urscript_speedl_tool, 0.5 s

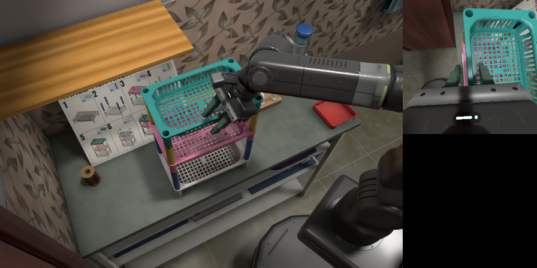R 10 634 455, -54 84 -9, -41 -16 90, 40. Camera 1000, -2 83 55, 100 2 0

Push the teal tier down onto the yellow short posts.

speedl(in_tool([0.023, 0.025, -0.075, 0.05, -0.12, 0.01]), a=5)
rq_move(254)
